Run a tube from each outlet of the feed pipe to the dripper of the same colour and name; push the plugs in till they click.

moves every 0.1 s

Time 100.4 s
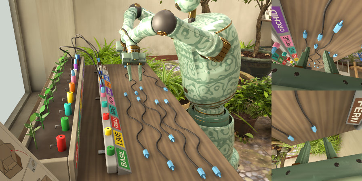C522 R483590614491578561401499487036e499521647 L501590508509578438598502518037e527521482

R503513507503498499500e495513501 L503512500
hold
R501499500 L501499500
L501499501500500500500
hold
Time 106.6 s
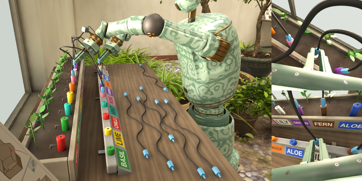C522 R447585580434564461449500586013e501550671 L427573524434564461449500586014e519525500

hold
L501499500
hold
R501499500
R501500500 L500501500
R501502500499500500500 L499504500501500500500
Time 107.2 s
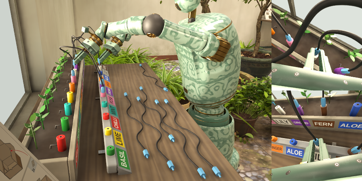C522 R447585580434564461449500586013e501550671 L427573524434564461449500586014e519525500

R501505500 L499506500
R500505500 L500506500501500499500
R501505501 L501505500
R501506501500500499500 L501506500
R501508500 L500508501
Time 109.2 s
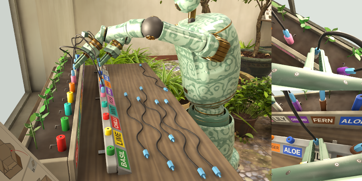C522 R448590580435565460449501586013e501553672 L427578524435566462449500586014e518528500

hold
R500496500500500501523 L500496500500500501523
hold
R501497500
hold
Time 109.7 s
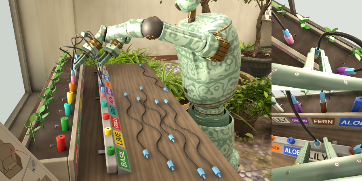C522 R447589580434564460449501586036e501553672 L427578524435566462449500586019e518528500

hold
hold
hold
hold
hold
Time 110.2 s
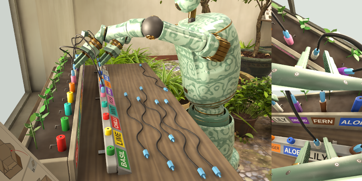C522 R447589580434564460449501586036e501553672 L426577524435565462449499586037e518527500

R504494502 L511492502
R508487504 L523485505499501500500
R513482505502498500500 L537480509499502498500
R516483506504497499500e504483505 L547481511499503496500
R519486507506497497500 L552487512498504494500e518470490
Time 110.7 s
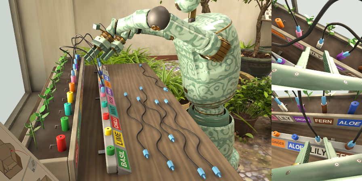C522 R452583582436566461447499585036e503548674 L440570528435566463451501587037e523518495

R521489507507496496500 L554493513497506492500e518472493
R521492507510494496500 L552497513496508489500
R519495505512492495500 L547499512495510486500
R516497503513491494500 L536501508494511485500
R512498502513491494500 L527501506494512485500
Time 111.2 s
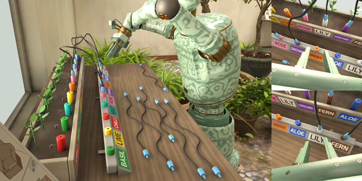C522 R463579586447579468435487575036e504540675 L466568534444577468471518594037e531507491

R509499501513492494500 L518501505494512485500
R507499501513492494500 L513501504494512485500
R506500501514492494500 L509501503494512485500
R507501501514492494500 L507500502494511486500
R508501502513492494500 L509501500494511486500
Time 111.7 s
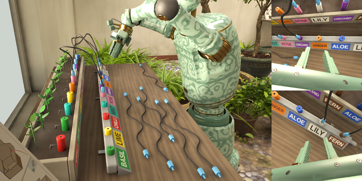C522 R466579586460590482423478560036e502533668 L472569536460587470499533595037e530508491

R509500505513491494500 L512503499494512486500
R511501507513491494500 L515504498495512486500
R513501509513492495500 L517504497495511486500
R515502511514492495500 L521505495494511486500
R516502513514492494500 L523506495494512486500
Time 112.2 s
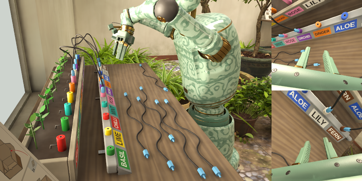C522 R473580591471596500412474540036e501528663 L481571535477592468529538588037e530509490

R517503514513492494500 L525507494494512486500
R517503515513492494500 L527507494494512485500
R519503517513491494500 L529507493494511485500
R520503518513491494500 L530508492494511486500
R522503519514492494500 L532508492494512486500
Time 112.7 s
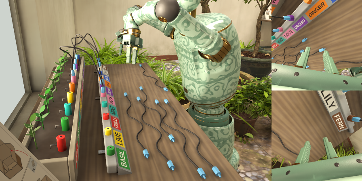C522 R482582600480596520405476519036e502523661 L496576531494592462558534574037e531509489

R522503519514492494500 L533509492494512486500
R522503520514492494500 L535509491494511486500e500502496
R523504521514492494500 L536510490494511485500
R523505522513492494500 L536510490494511485500
R523505522513492494500 L535511491494512486500
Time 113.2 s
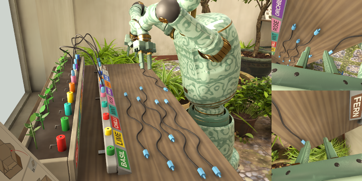C522 R494584612485590541401484499036e504517659 L515581526509587452580523556037e531509487

R523506522514492494500 L536512491494512486500
R523507521514492494500 L536513490494511485500
R523510521513492494500 L536516490494511485500
R522513521513492494500 L534518491495511486500e489515505
R518516516510494495500 L526520493496508490500e487520504
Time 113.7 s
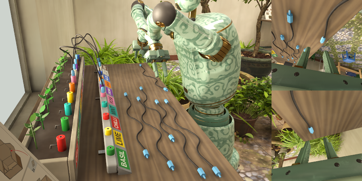C522 R506590623486579560402497481036e504515655 L534589522519579441593504535037e528513489

R512516510507496497500 L518520495497506493500e488518505
R506511505 L509512498
R502503502501499500500 L504503500
hold
hold
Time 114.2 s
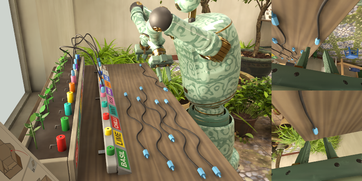C522 R508594625486577563402499478036e502518653 L537594521520577439595501532037e524518491

R500508500500503499487 L499507498500497499487
R499515501500505499500e492517501 L499514496501495498500
R499518502e491518501 L500518495501496499500
R500517502e494515501 L502517496
R501513502 L502513497
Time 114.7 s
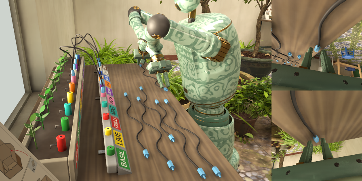C522 R508601626489577563401500483023e498524652 L537601519524577440593499537024e522524488

R500509502 L501509499
R500506501 L501505500
hold
hold
R501499500500500500477 L500499500500500500477
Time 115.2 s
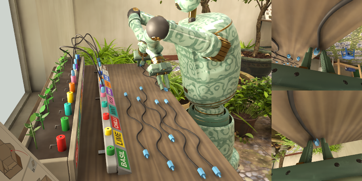C522 R508604626489577563401500483018e498527652 L537603519524577440593499537024e522526488

L500500500
hold
hold
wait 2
R499487500495502501500 L500487501503498503500
R498474501490503502500 L498475502507496507500
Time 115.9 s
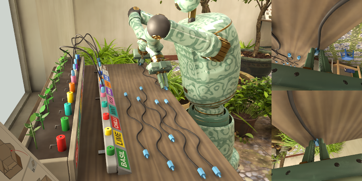C522 R507600626490580560401499485013e499525655 L537600519523579443592501538014e523525487

R495465502487505503500 L495467505510494510500
R491464503485506503500 L491467509511493512500e522479476
R486467505483506503500 L486470513512493512500
R484472506483506503500 L483475515512493512500
R481475507483506504500 L481479518512492513500
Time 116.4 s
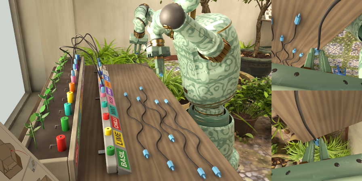C522 R500583628490594534400491497013e513521678 L530584525509593464585512552014e534514476

R480479507483506504500 L480484519513492513500
R477482508483506503500 L477488521513493512500
R475485508483506503500 L475491522513493513500
R475488509483505504500 L475494524512493513500
R474489510483506504500 L474496525513493513500
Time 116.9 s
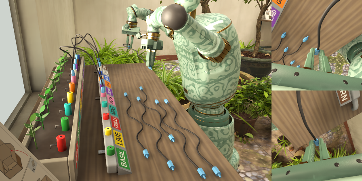C522 R487575633487599504402487511013e525531694 L517579537489598486573517566014e535515474

R472490510483506504500 L473498526513493513500
R471491509483506504500 L472499525513493513500e490515501
R471491509483506504500 L471499524513493513500
R471492509482506504500 L471499522513493513500
R470492508483506504500 L470499521513493513500
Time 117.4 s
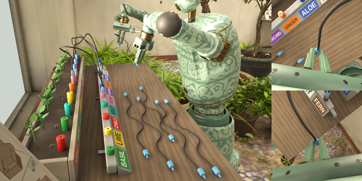C522 R471570638480595474404488527013e531539700 L501579549467594505559516579014e531521475

R468492507483506504500 L468499520513492513500
R466493505482506504500 L467499516513492513500
R464494503482506504500 L465499512513493514500
R459496498482506504500 L460500505513493514500
R454497491483506504500 L456500498513493513500
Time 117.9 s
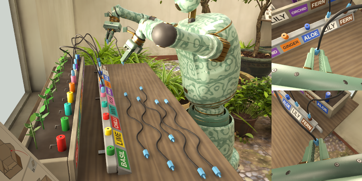C522 R454568640472582450408493539013e530543700 L483578555446582518545510589014e527531474

R451498481485506503500 L456501494512494512500
R452498472487505503500e470499479 L460502494510494510500
R456499463489504503500e468498475 L466504496507496508500
R461500458492503502500e468497471 L473505498505497506500
R465501454494502501500e467499467 L478506500504498505500
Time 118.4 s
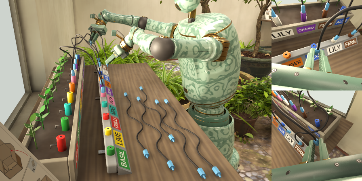C522 R427568622464568435412499547013e514543688 L462580553431568525535502594014e526543472

R467502452496502501500 L480506501503498504500
R469507454497501501500 L482508502
R472508458497501501500 L485508503501499502500
R478509466 L489507503
R486507475 L493504503501500501500
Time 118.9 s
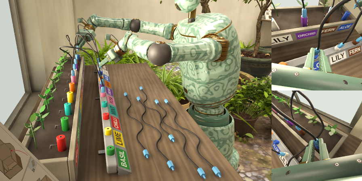C522 R413571603462564433413500549013e500545668 L453584554428564525533500594014e523548474

R494503486 L497502502
hold
R501500499
hold
hold
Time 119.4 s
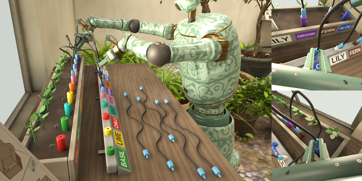C522 R411573600462564433413500549013e498545665 L452585554427564525533500594014e523549475

hold
R504500499500500499500 L501500499
R505502499 L502502499
R504504500 L502503499
R503505501 L501503500
R502504501 L501503500
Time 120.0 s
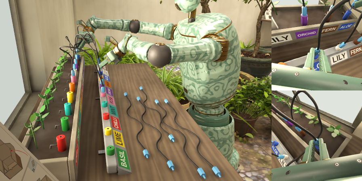C522 R412575600463564433413501549013e498546666 L453586554428564525533500594014e523550475

R501504500501500500500 L501504500
R501505499 L501505500500500499500
R501507499 L501507500
R501510500501499499500 L500510500500500499500
R501514500502499498500 L500513500500500498500
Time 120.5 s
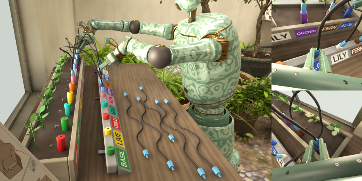C522 R413576600462564433413500549013e498547666 L453588554428564526533500594014e523552475

R501518500503500497500 L500515500499500497500
R501521500e497501497 L500518500498500496500
R501523500504499496500 L500520500498500494500
R501524500505499495500 L500518500
R501521500 L500518499
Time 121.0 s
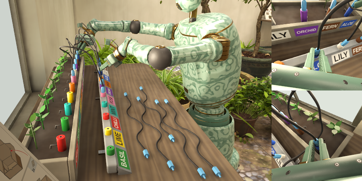C522 R413578600462564434413500550013e498547666 L453590554427564525533500594014e523553475

R501520499 L500517499
R501514500503498497500 L500512500499500496500
R501507500502498498500 L500506500500500498500
R501501500501499499500 L500501500500500499500
R501497499500500500500 L500497500500500500500
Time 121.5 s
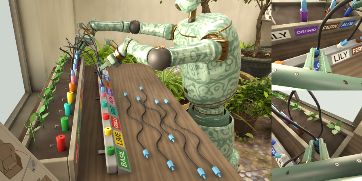C522 R413578600462565433413500549013e498547667 L453590554427564526533499594014e523554474

R501496499
hold
R501496500499500500500
hold
hold
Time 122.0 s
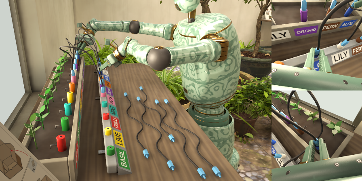C522 R413578600463565434413500549013e499547667 L453590554428564526533499594014e523553474

R501496499499500501523 L501497500500500501523
hold
hold
L500500500
hold
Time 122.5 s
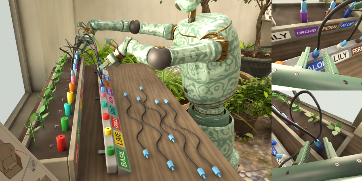C522 R413577599462564433413500549036e499547667 L453589554427564526533500594037e523553474

hold
hold
R507493509 L504494499
R515486519501500500500 L508488498
R523481530502499500500 L514484498498501499500
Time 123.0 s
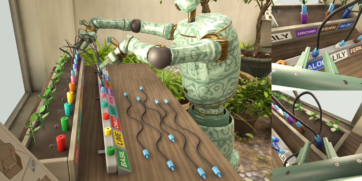C522 R417574605462565434413500549036e501546671 L455586554427564526533500594037e524551474

R528482537503498499500 L517484497497502497500
R532486542505498499500 L518486497496502496500
R534491544507497499500e527492531 L520489499495503496500
R535494545510496498500e527491527 L521490500493505494500
R534496542512496497500 L520491500490506492500
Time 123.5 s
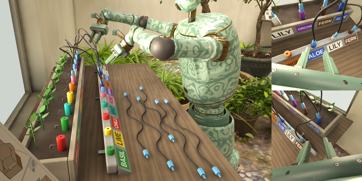C522 R433568628466573441411495545036e515542688 L465579553435572523540506592037e526543472

R529496533514495497500 L517491500488507490500
R522493524516494496500 L514490501487508489500
R516491514517494496500 L511490501487508489500
R512491506517494497500 L509490502487508489500
R509493502517494497500 L507491500487509489500
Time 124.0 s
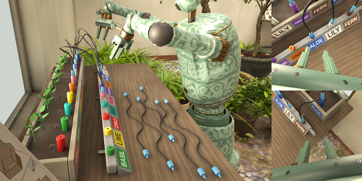C522 R443564637475589462406489533036e518536690 L472574554454588513555517581037e524530479

R509493498517494496500 L507492498487509489500
R510495495517494496500 L508494493487508489500
R512498492517494497500 L509495489486508489500
R514502490517494497500 L510498485487508490500
R515504489517494497500 L511500481487508490500
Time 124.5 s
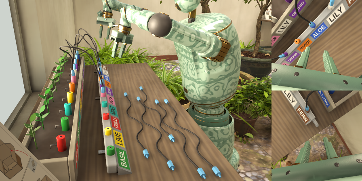C522 R449563634484598489403486519036e513529683 L476572548474597496572522566037e524523486

R517506487517494497500 L513501477487508489500
R519507486516495497500e494484484 L514502475486508489500
R520509485516495497500 L514504473486508489500
R520511484517494497500 L515505470486509489500
R521513482517494497500 L516506467487509489500
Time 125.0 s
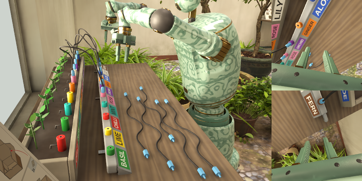C522 R459568626488597519401487504036e510521674 L484574534492596475586519548037e526519486

R522513481516494497500 L516506466487508489500
R523513481516494497500 L516507465486508489500
R523515482516495496500 L517508465486508489500
R523517482516495496500 L517510464487508489500
R524518481516494497500 L517511464486508489500
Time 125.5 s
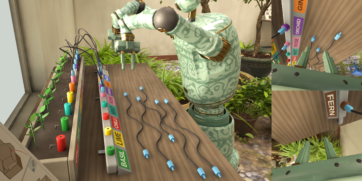C522 R471576616490588546401493490036e505514658 L493579515506588453595510530037e529517482

R523520481516494497500 L517514464486508490500
R522523483515495497500 L517516466487508490500
R517525487512496498500 L513519474491506492500e500505495
R511522492507498499500 L508519485494504495500e497506500
R506513496503499499500 L504511494
